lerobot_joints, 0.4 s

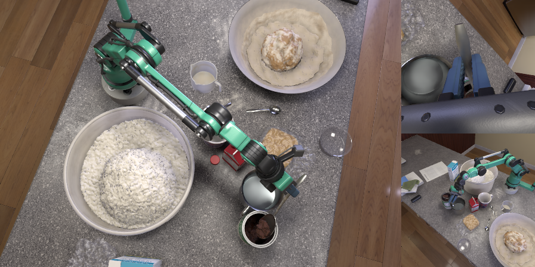R joints 27 48 90 13 52 95, 511 -227 199, 63 -13 -77, 60 -55 58, 10. Camera 341 -372 959, -8 28 -96, 96 27 0
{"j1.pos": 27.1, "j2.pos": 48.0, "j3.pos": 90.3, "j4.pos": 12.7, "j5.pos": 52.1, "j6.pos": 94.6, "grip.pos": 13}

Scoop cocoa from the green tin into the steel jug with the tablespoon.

{"j1.pos": 27.1, "j2.pos": 47.9, "j3.pos": 87.3, "j4.pos": 12.7, "j5.pos": 52.1, "j6.pos": 94.6, "grip.pos": 1}
